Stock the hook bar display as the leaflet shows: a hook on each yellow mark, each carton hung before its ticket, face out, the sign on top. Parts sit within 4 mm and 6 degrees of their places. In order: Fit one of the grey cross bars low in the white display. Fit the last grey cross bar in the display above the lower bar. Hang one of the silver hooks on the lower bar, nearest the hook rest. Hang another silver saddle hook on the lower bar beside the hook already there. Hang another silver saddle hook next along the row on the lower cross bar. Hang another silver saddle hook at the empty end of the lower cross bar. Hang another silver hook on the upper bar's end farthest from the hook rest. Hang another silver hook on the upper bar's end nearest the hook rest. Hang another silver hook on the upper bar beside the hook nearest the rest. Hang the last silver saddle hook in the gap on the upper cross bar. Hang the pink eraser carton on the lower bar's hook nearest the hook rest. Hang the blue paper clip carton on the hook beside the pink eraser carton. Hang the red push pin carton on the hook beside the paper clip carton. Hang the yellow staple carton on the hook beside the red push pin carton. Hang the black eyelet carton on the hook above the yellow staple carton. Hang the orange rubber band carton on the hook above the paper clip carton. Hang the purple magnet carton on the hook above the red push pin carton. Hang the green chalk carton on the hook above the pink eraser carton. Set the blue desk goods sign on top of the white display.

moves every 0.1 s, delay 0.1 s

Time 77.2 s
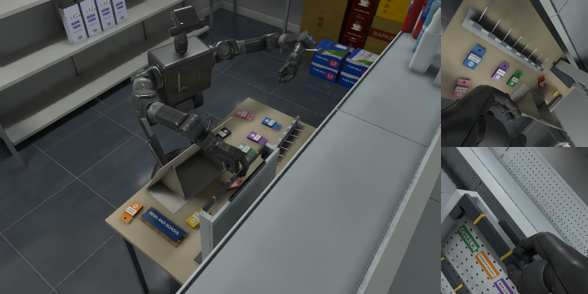C544 R513725453523595479592472472002t520551619i523571625m503565624r491533567l481534561e426703521 L572727604426497433493401512026t515474624i523433625m506433625r490460566l478461560e571738702

R499501501
R499504501
R499505501
R499504500
R501503499
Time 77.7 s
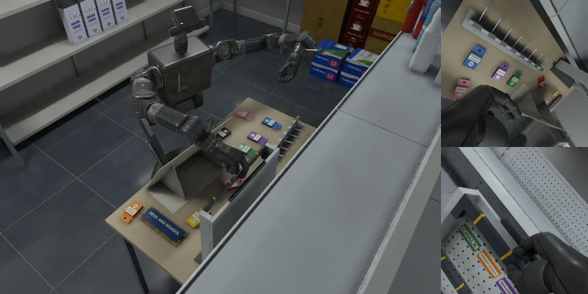C544 R513727453523595479592472472002t520551619i523571625m503565624r491533567l481534561e425704521 L572728604426497433493401512026t515474624i523433625m506433625r490460566l478461560e571738702

R502503498
R503503498
R502505498
R500506499
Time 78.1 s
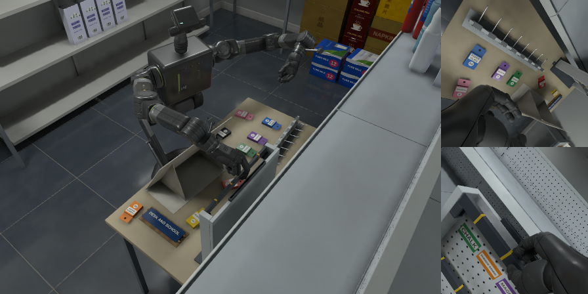C544 R514729452523595479592472472002t520551619i523571625m503565624r491533567l481534561e427705521 L572727604426497433493401512026t515474624i523433625m506433625r490460566l478461560e571738702

R498504500
R497505500
R498505500
R498504501
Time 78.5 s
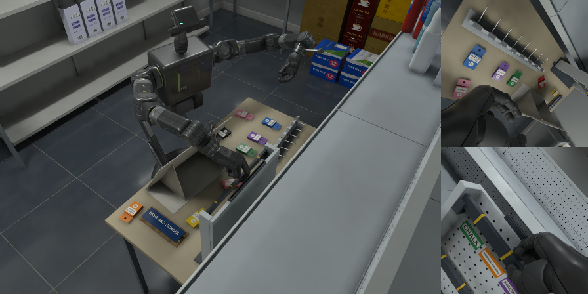C544 R514731452523595479592472472002t521551619i523571625m503565624r491533567l481534561e427706520 L572728604426497433493401512026t515474624i523433625m506433625r490460566l478461560e571738702

R498504501e498499500
R498505501
R498503500
R499502501
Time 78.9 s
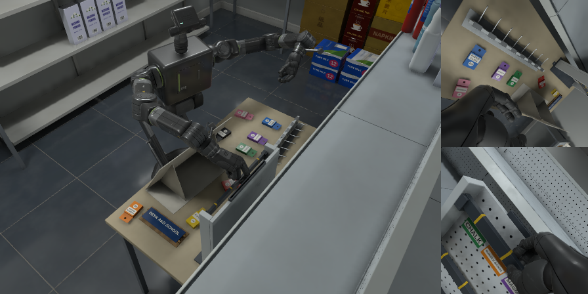C544 R514734452523595479592472472002t521551619i523571625m503565624r491533567l481534561e425706520 L572727604426497433493401512026t515474624i523433625m506433625r490460566l478461560e571738702

hold
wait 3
Rt497496501i500506500m500508500
Rt493480505i500511500m500507499
Rt491475506i500512500m500507498
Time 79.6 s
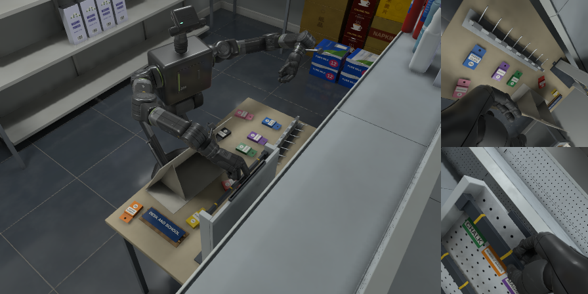C544 R514734452523595479592471472003t520551619i523572625m503566624r491533567l481534561e425706520 L572728604426497433493401512026t515474624i523433625m506433625r490460566l478461560e571738702

Rt493477505i500512500m500507498
Rt501499500i500505500m500508499
Rt504510498i501500500m500510501
Rt505513498i500497500m499512502
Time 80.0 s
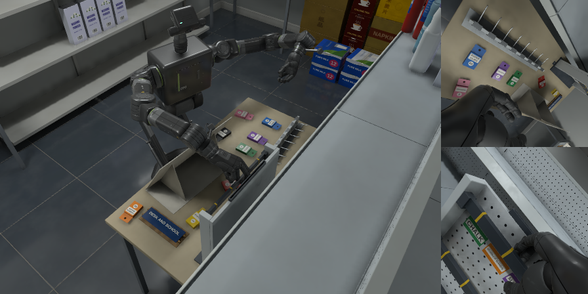C544 R513735452523595479592471472036t512527625i523586625m504570622r491533567l481534561e424707520 L572727604426497433493401512026t515474624i523433625m506433625r490460566l478461560e571738702

Ri500497500m498513503
Rt501504499m497513502
Rm496513502
Rm496511501
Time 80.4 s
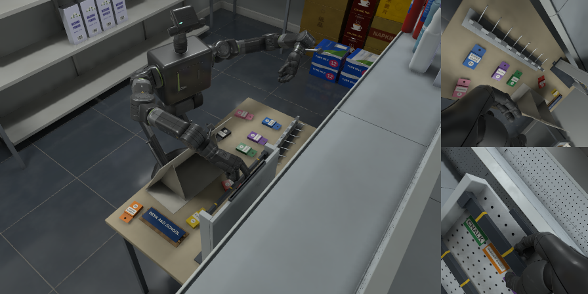C544 R513735452523595479592471472024t517540623i523583625m503575625r491533567l481534561e424707520 L571727604426497433493401512026t515474624i523433625m506433625r490460566l478461560e571738702

R502496499
R502496498501501500500
Rm498508500
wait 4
Rm498507500
hold
hold
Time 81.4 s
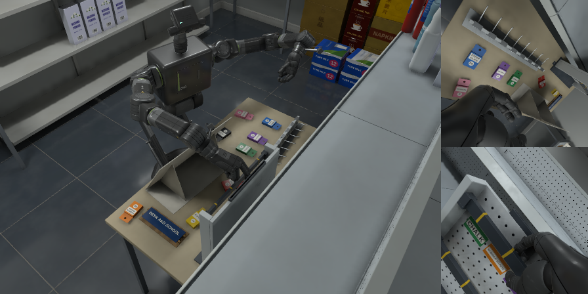C544 R513735453524595479591471472024t517541622i523583625m502577626r491533567l481534561e424707520 L572727604426497433493401512026t515474624i523433625m506433625r490460566l478461560e571738702

hold
hold
Rm498506500 L501500498
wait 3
Lt500493500i498492500m498492500r501505498l502504499
Lt502480497i497486501m498490500
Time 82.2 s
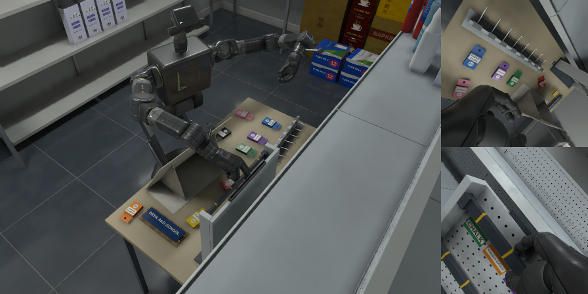C544 R514735453524595479591471472023t517541622i523583625m502576626r491533567l481534561e424707520 L572727604426497433493401513026t515474624i523433625m506433625r490460566l478461560e571739701

Lt502480497i498486502m499490501r500505499l502503500
Lt503480495i499486500m500489500r500503502l501502501
Li500486499m500489500r500503502
Li500488499m500490500
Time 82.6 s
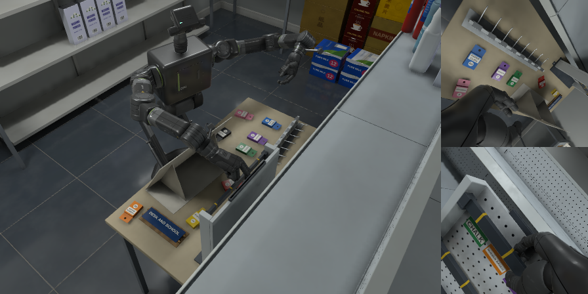C544 R514735453524595479591471472023t517541622i523583625m502576626r491533567l481534561e424707520 L572727604426497433493401513019t517451620i521415626m504419626r491466566l480466560e571739701

hold
Lm500497500
hold
hold
R501487498
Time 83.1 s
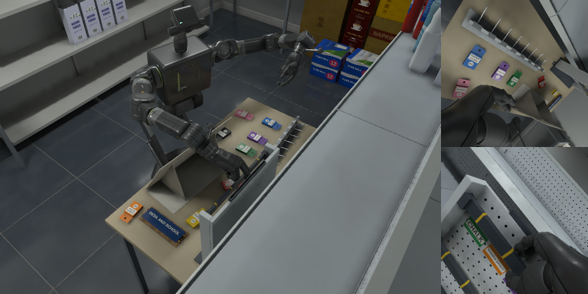C544 R514735453524595479591471472023t517541622i523583625m502576626r491533567l481534561e424707520 L572727604426497433493401512024t518447619i521405626m504411626r491467567l480466560e571739701

R499477500
R488474509
R475482520501500501500
R460490530501496502500t500499501e442484501
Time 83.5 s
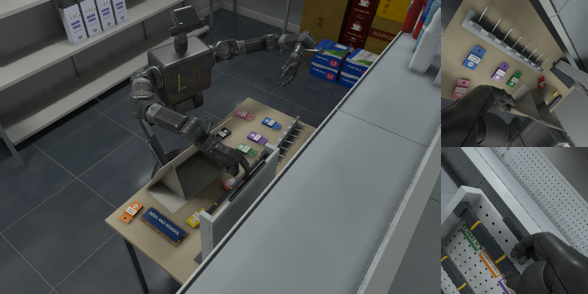C544 R512728455523595479591471471026t517541622i523583625m500582626r491533567l481534561e423704520 L573728604426497433493401512024t518447619i521405626m504411626r491467567l480466560e571739701

R452493536502491503500t499498501i499500500e441489503
R450496539503487504500t498497502e446497504
R452498539503484505500i499500500e451503505
R453499539503483505500t499498501i499500500e455506506
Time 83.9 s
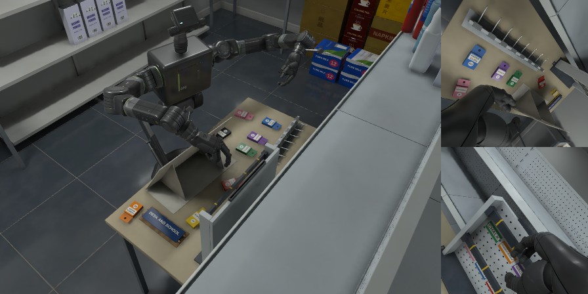C544 R494726469522596484595476482029t516538624i522583625m500583626r491533567l481534561e400699521 L572727604426497433493401512024t518447619i521405626m504411626r491467567l480466560e571738701

R453499539504483505500e459508507
R452499539504484505500e460510509
R452498539503484505500e463510510
R452498539503484505500e465511511
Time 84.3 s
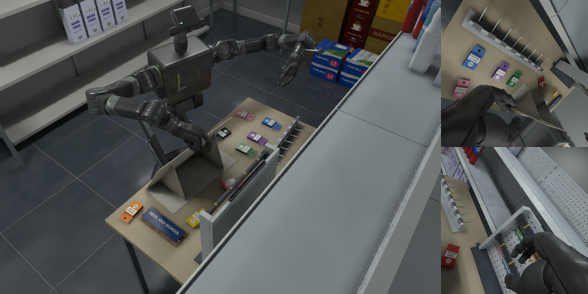C544 R476726484518598492598482503030t515537624i521583625m500583626r491533567l481534561e383703524 L572728604426497433493401512024t518447619i521405626m504411626r491467567l480466560e571739701

R452498540503483505500e468512511
R453498539504483506500e472511511
R454499538504484506500e473512512
R461499532503486505500
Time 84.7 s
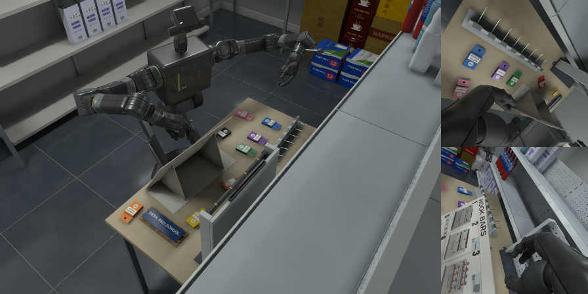C544 R457726500512599499596489524030t515537624i521583625m500583626r491533567l481534561e369707529 L572727604426497433493401512024t518447619i521405626m504411626r491467567l480466560e571739701

R469499526502489503500
R482498515502493502500
R492499506
hold
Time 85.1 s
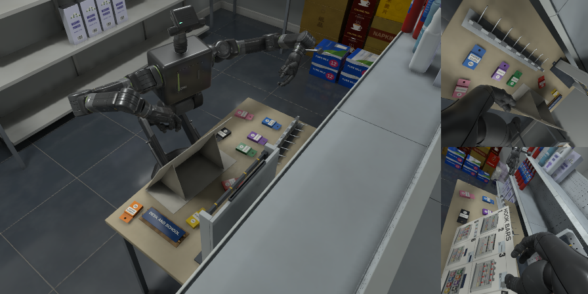C544 R446726509508600503593491536030t515537624i521583625m500583626r491533567l481534561e362711533 L572727604426497433493401512024t518447619i521405626m504411626r491467567l480466560e571739701

hold
hold
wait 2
R501500500
hold
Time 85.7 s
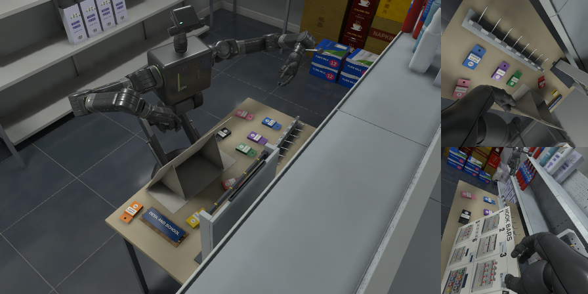C544 R446726509508600503593492536030t515537624i521583625m500583626r491533567l481534561e362711532 L572727604426497433493401512024t518447619i521405626m504411626r491467567l480466560e571739701

hold
hold
hold
B500501494
B499502484
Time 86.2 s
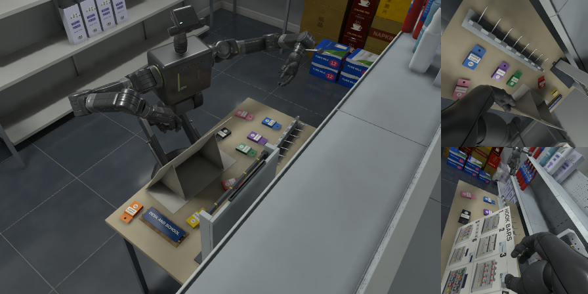C544 R447726509508600503593492536030t515537624i521583625m500583626r491533567l481534561e362711532 L572727604426497433493401512024t518447619i521405626m504410626r491467567l480466560e571739701

B498503472
B497504462
B497505451
B496506443
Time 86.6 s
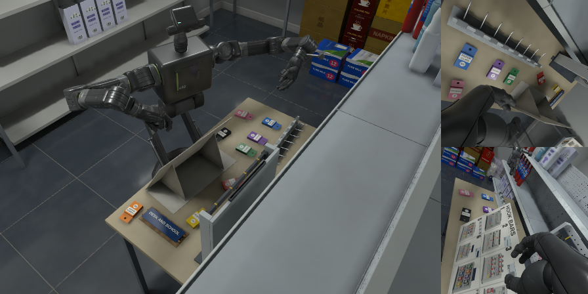C544 R435726511508600502596492527030t515537624i521583625m500583626r491533567l481534561e355711540 L569728594420497440494401513024t518447619i521405626m504411626r491467567l480466560e576739693

B495507435
B495508430
B495508426
B495508423
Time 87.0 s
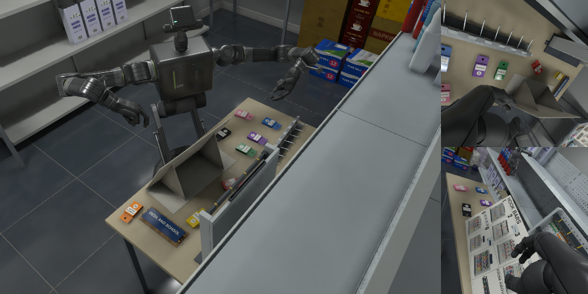C544 R411726520508600501599492507030t515537624i521583625m500583626r491533567l481534561e339711563 L559727574410497457497401514024t518447619i521405626m504411626r491467567l480466560e585739671

B495509422
B495509423
B495508426
B495507430
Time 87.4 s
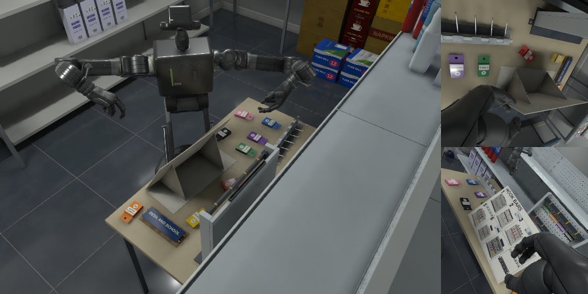C544 R386726536508600499598492484030t515537624i521583625m500583626r491533567l481534561e327711595 L543728554402497480500401514024t518447619i521405626m504411626r491467567l480466560e591739642

B496507435
B496507441
B497506450
B497504460
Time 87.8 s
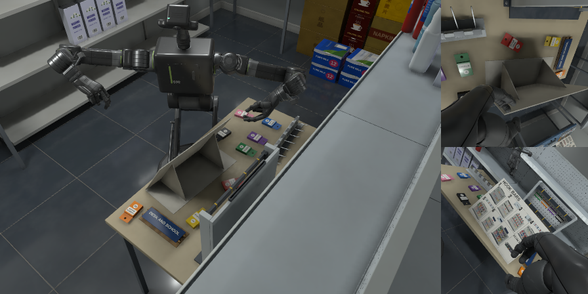C544 R369726552508600497593491465030t515537624i521583625m500583626r491533567l481534561e322711623 L526727540400497499503401514024t518447619i521405626m504411626r491467567l480466560e590739616

B498503470
B499502481
hold
hold
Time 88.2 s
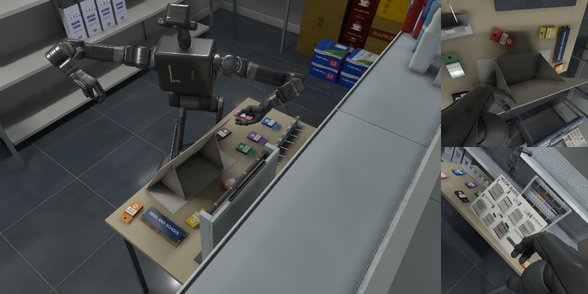C544 R363726560508600496590492458030t515537624i521583625m500583626r491533567l481534561e322711637 L519727536400497507504401514024t518447619i521405626m504411626r491467567l480466560e588739604

hold
hold
hold
L499496498495500501500
L498493495489500501500
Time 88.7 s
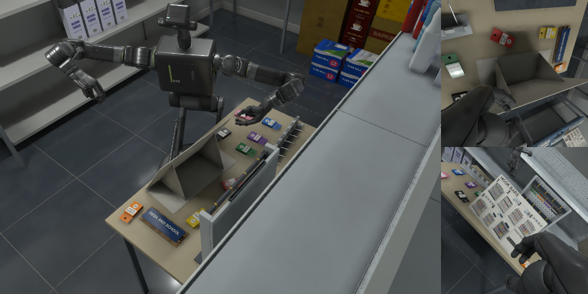C544 R364726560508600497590492458030t515537624i521583625m500583626r491533567l481534561e322711637 L519727536400497506504401514024t518447619i521405626m504410626r491467567l480466560e588739604

L498492493484499499500
L499493493481498497500
L499494493480497494500
L500495493480497492500
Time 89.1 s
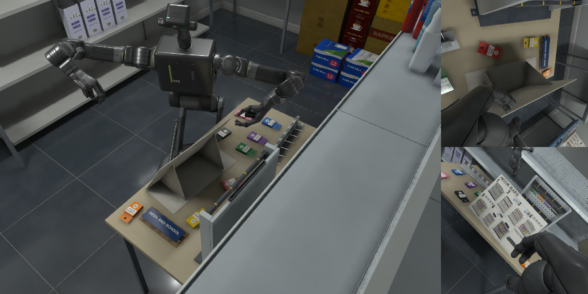C544 R364726560508600497590492458030t515537624i521583625m500583626r491533567l481534561e322711637 L518725533400500505502407536024t518447619i521405626m504410626r491467567l480466560e589737606

L500497494482496491500
L501499494483496490500
L501500494483496489500
L501501494483496488500
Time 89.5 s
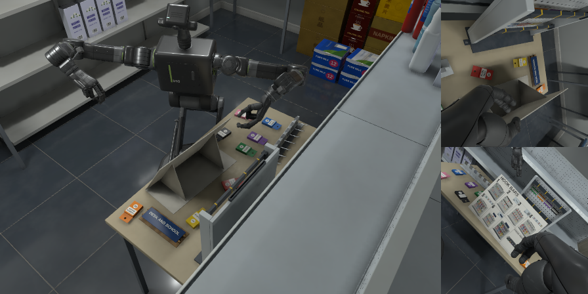C544 R364726560508600497590492458030t515537624i521583625m500583626r491533567l481534561e322711637 L518725530401514499488419558024t518447619i521405626m504410626r491467567l480466560e591732611

L501502495483496487500
L501503496483497487500
L502503496484498487500
L502504496484498487500
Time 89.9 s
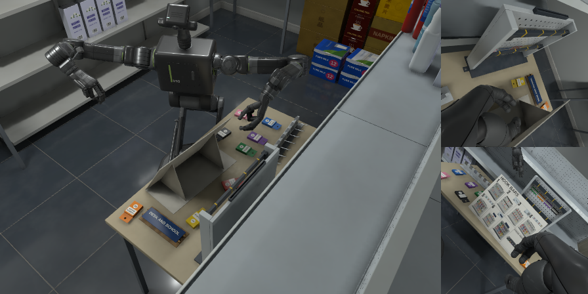C544 R364726560508600497590492458030t515537624i521583625m500583626r491533567l481534561e322711637 L519727528405529490473438574024t518447619i521405626m504410626r491467567l480466560e592723618

L502505495484498487500
L502505496484499487500
L502506496484499486500
L503506496484500486500
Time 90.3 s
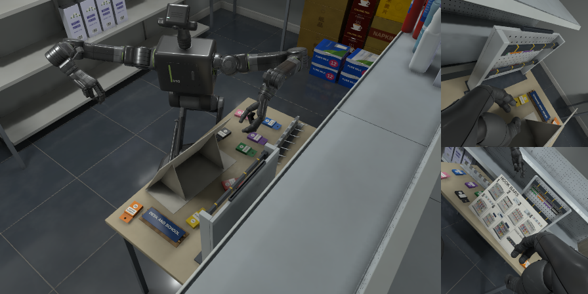C544 R364726560508600497590492458030t515537624i521583625m500583626r491533567l481534561e322711637 L520729525412543480463462585024t518447619i521405626m504410626r491467567l480466560e591717623

L503507496485500486500
L503507497485501486500
L503508497485502485500
L503509497485502485500
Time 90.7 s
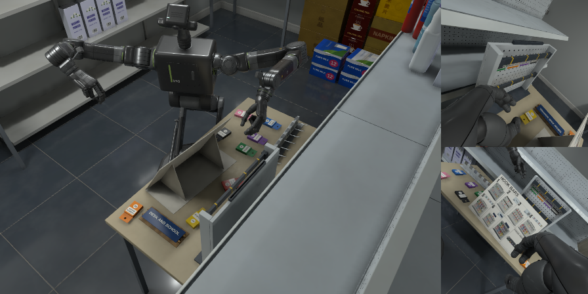C544 R364726560508600497590492458030t515537624i521583625m500583626r491533567l481534561e322711637 L522733524421554470458489590024t518447619i521405626m504410626r491467567l480466560e591712627

L503509497486503485500
L503509497486504485500
L503509497486504485500
L504510497486505485500
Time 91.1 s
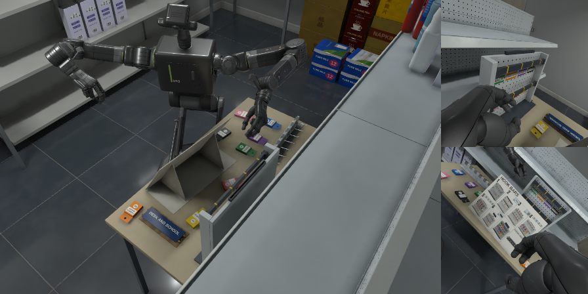C544 R364726560508600497590492458030t515537624i521583625m500583626r491533567l481534561e322711637 L523737522432562462463515592024t518447619i521405626m504410626r491467567l480466560e590710629

L504510497487506485500
L504510497487506485500
L504510497487506485500
L505511497487507485500
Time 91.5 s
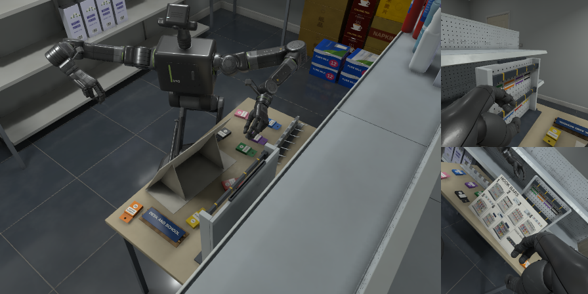C544 R364726560508600497590492458030t515537624i521583625m500583626r491533567l481534561e322711637 L525741521442568455476538589024t518447619i521405626m504410626r491467567l480466560e591713629

L505511498488508485500
L505511498488508485500
L505511498489509484500
L505512498489509484500
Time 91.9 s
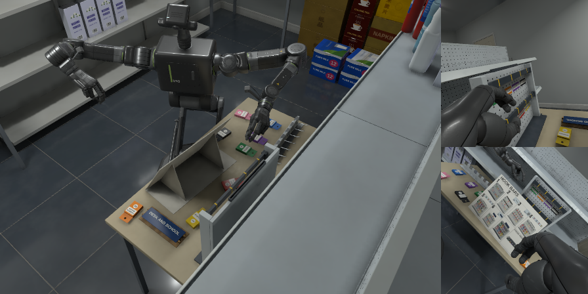C544 R364726560508600497590492458030t515537624i521583625m500583626r491533567l481534561e322711637 L528746520451571449495556583024t518447619i521405626m504410626r491467567l480466560e592717630

L505512499489510485500
L505512499489510485500
L506512499490510485500
L506512499491511485500
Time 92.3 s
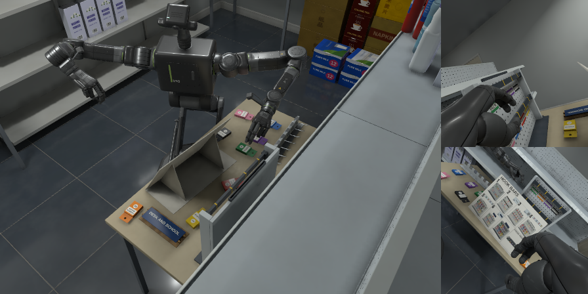C544 R364726560508600497590492458030t515537624i521583625m500583626r491533567l481534561e322711637 L530751519459572444519566572024t518447619i521405626m504410626r491467567l480466560e592721630

L506513500491511485500
L506513500491512485500
L506512499491512485500
L506512499491512486500
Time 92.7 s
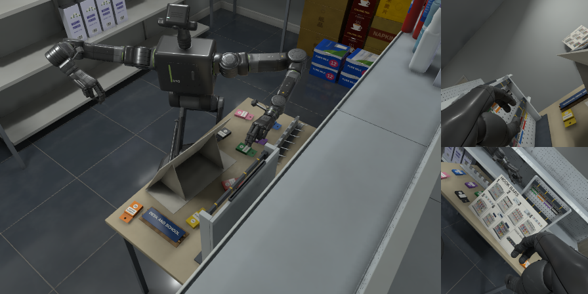C544 R364726560508600497590492458030t515537624i521583625m500583626r491533567l481534561e322711637 L533756519465573441543568559024t518447619i521405626m504410626r491467567l480466560e593724630

L506513500491513486500
L507513501492513486500
L507513501492513486500
L507513501493514486500
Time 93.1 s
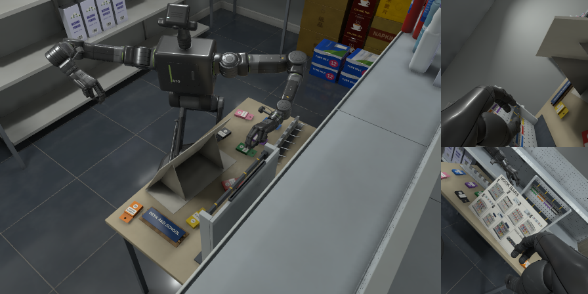C544 R364726560508600497590492458030t515537624i521583625m500583626r491533567l481534561e322711637 L536761519469572438565564541024t518447619i521405626m504410626r491467567l480466560e593726628

L507513500493514487500
L508513500493515487500
L508513501493515487500
L508513501493515488500
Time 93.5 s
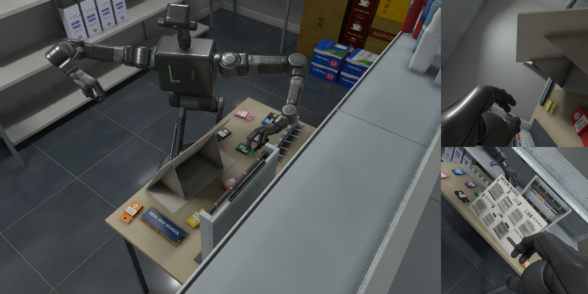C544 R364726560508600497590492458030t515537624i521583625m500583626r491533567l481534561e322711637 L539767519469571437582553520024t518447619i521405626m504410626r491467567l480466560e593728625

L508514502494516488500
L508514502494517488500
L509513502494517489500
L509513502495517490500
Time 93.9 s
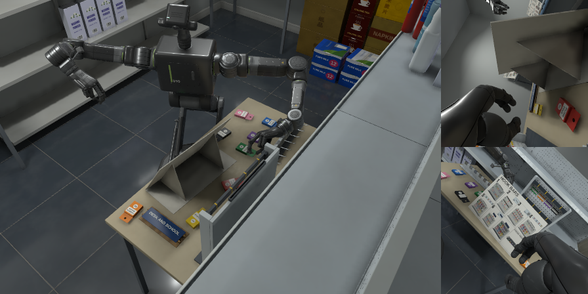C544 R364726560508600497590492458030t515537624i521583625m500583626r491533567l481534561e322711637 L542772520467571437592540496024t518447619i521405626m504410626r491467567l480466560e592729620

L510513502495517490500
L510514502495518491500
L510514502496519492500
L510514502497519492500
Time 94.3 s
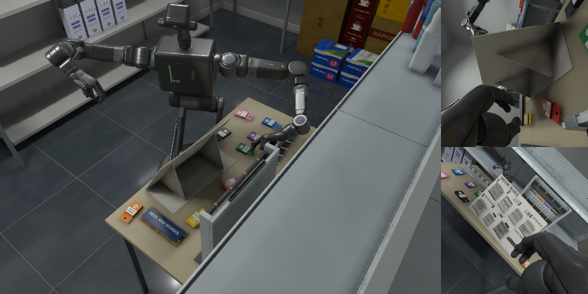C544 R364726560508600497590492458030t515537624i521583625m500583626r491533567l481534561e322711637 L546778521461571441592527471024t518447619i521405626m504410626r491467567l480466560e591732614

L510513503497520493500
L509512503497518494500
L506508502498512497500
hold
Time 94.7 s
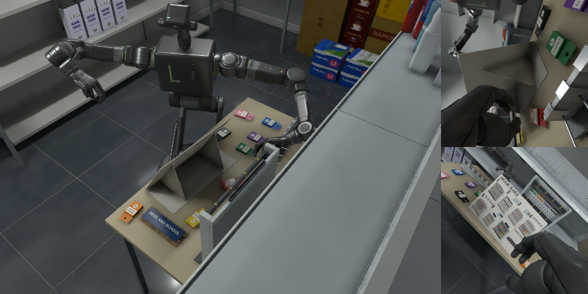C544 R364726560508600497590492458030t515537624i521583625m500583626r491533567l481534561e322711637 L549784522453572449583517447024t518447619i521405626m504410626r491467567l480466560e589735605

hold
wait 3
L500499501
hold
hold
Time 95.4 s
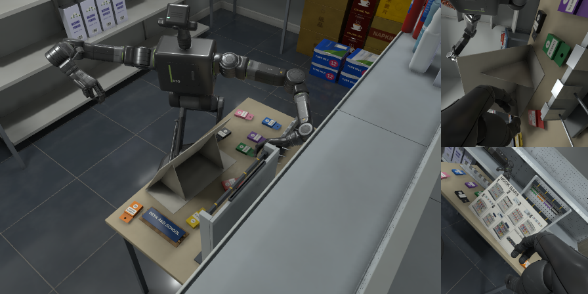C544 R364726560508600497590492458030t515537624i521583625m500583626r491533567l481534561e322711637 L550784522452572450582517446024t518447619i521405626m504410626r491467567l480466560e588736604

hold
L504504502500508498500
L508509503499516497500
L510512502499518497500
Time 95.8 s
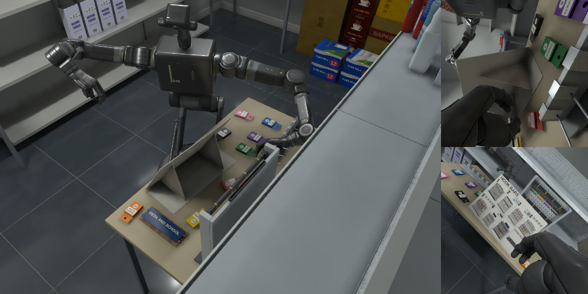C544 R364726560508600497590492458030t515537624i521583625m500583626r491533567l481534561e322711637 L551785523450573453579516440024t518447619i521405626m504410626r491467567l480466560e588736603

L508510502500515498500e490505478
L505505502500509499500e494501486
hold
hold
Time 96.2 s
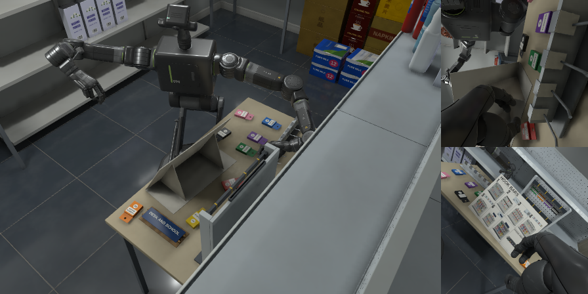C544 R364726560508600497590492458030t515537624i521583625m500583626r491533567l481534561e322712637 L553789524444573462567514427024t518447619i521405626m504410626r491467567l480466560e584739595

L499499501
hold
L500505501
L500513501501501500500
